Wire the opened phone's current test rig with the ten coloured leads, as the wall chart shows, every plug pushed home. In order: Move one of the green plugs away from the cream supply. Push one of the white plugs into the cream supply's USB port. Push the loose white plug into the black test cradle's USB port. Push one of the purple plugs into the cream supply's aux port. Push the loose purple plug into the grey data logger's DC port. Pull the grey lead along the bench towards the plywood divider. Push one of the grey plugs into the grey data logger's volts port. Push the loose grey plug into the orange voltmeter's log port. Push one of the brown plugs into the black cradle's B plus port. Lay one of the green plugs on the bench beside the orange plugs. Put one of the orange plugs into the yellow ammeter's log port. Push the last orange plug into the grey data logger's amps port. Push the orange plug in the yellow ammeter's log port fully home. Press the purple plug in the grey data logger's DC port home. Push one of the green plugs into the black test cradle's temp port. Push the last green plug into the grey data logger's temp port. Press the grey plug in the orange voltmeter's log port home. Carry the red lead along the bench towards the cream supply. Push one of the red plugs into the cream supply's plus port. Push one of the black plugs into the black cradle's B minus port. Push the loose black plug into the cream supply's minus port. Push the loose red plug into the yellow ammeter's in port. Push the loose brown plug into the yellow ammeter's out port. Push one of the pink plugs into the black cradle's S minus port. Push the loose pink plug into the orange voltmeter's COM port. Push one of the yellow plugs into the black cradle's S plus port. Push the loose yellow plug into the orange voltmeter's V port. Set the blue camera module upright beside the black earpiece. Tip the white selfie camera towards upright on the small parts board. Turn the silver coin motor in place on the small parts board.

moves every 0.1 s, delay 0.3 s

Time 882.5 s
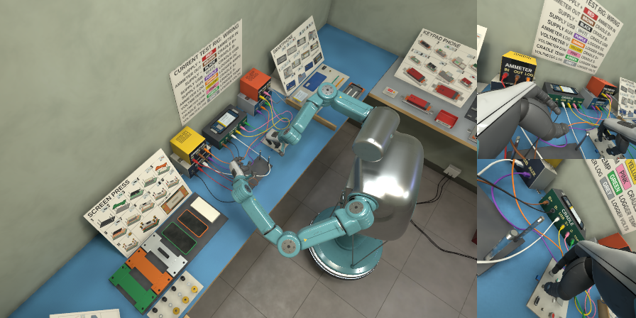C558 R550856492513598516424500565011t515528624i516565626m506543574e612796521 L512827446552547571580500441011t515472625i515434625m506457574e553828347

R502501516 B495513501
R502500515 B495513501
R502500515 B496512501
R501500514 B496512501
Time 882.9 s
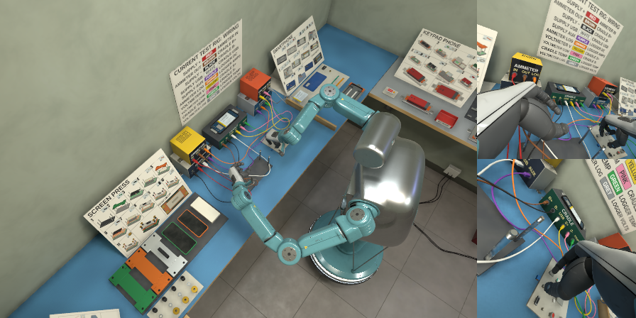C558 R550857491514598516424500564011t515528624i516565626m506543574e614796519 L511828439552547571581500441011t515472625i515434625m506457574e553828339

R501500514500501500500 B496511501
R502500512 B496510501
R502500511 B496509501
R501500511 B497509501
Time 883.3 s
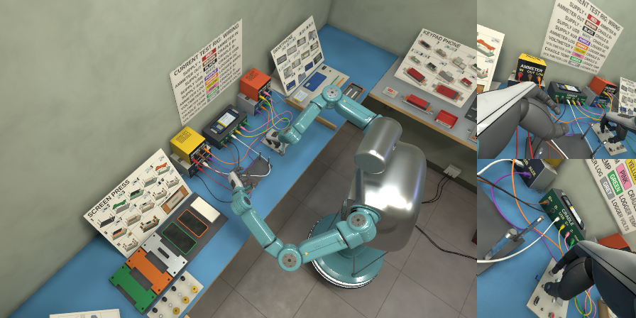C558 R550856492514598516424500565011t515528624i516565626m506543574e617796516 L511828433552547571581500441011t515472625i515434625m506457574e553828334

R501500510 B497508501
R501500508 B497507501
R501500507 B498506501
R501500506 B498506501
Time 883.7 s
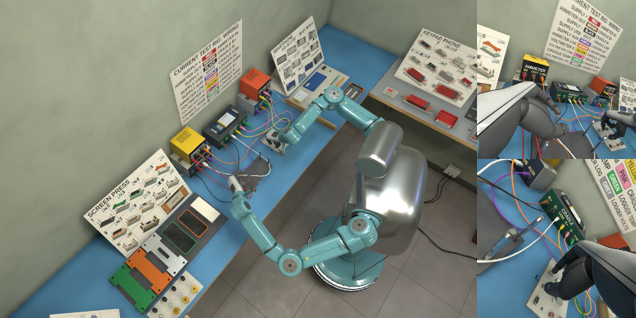C558 R550857492514598516424500565011t515528624i516565626m506543574e618796515 L510828428552547572581500441011t515472625i515434625m506457574e553828329

R500501506 B498505500
R501500504 B499504500
R501500503 B499502500
R500500502 B499501500
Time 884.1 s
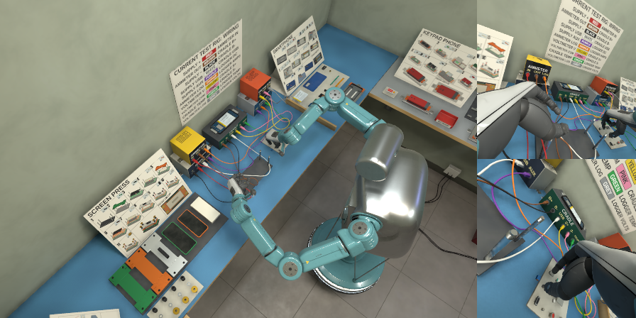C558 R550857491514598516424500564011t515528624i516565626m506543574e619796513 L510828425551547572581500442011t515472625i515434625m506457574e553828326

hold
hold
hold
R498506499503500500500t500502500i499498499
